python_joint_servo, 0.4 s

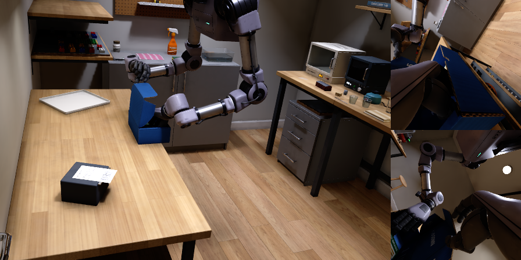R joints -13 17 93 -72 89 48, 310 -107 1018, 32 81 -50, -42 59 69, 38, tips 15 21 124, 23 75 126, 5 73 125, -11 40 66, -27 38 59. L joints -26 -2 101 -133 62 60, 279 50 839, 41 -8 -91, 5 100 -7, 20, tips 15 -29 124, 22 -64 125, 5 -64 125, -11 -40 66, -27 -38 59. Torso joints 661. Base. Camera 652 1407 1485, -36 -84 -40, -93 34 11
right.servo_j([-0.235, 0.289, 1.622, -1.262, 1.553, 0.829])
right.gripper.move(0.038)
right.move_thumb(0.015, 0.021, 0.124)
right.move_index(0.023, 0.075, 0.126)
right.move_middle(0.005, 0.073, 0.125)
right.move_ring(-0.011, 0.040, 0.066)
right.move_little(-0.027, 0.038, 0.059)
left.servo_j([-0.458, -0.041, 1.759, -2.328, 1.086, 1.052])
left.gripper.move(0.020)
left.move_thumb(0.015, -0.029, 0.124)
left.move_index(0.022, -0.064, 0.125)
left.move_middle(0.005, -0.064, 0.125)
left.move_ring(-0.011, -0.040, 0.066)
left.move_little(-0.027, -0.038, 0.059)
torso.move(0.661)
base.move(0.000, 0.000, 0.000)

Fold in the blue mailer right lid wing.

right.servo_j([-0.256, 0.417, 1.561, -1.083, 1.446, 1.155])
right.gripper.move(0.045)
right.move_thumb(0.015, 0.017, 0.124)
right.move_index(0.023, 0.076, 0.126)
right.move_middle(0.005, 0.076, 0.125)
left.servo_j([-0.457, -0.042, 1.737, -2.329, 1.076, 1.039])
left.gripper.move(0.030)
left.move_thumb(0.015, -0.024, 0.125)
left.move_index(0.023, -0.073, 0.128)
left.move_middle(0.005, -0.065, 0.125)
left.move_ring(-0.011, -0.040, 0.067)
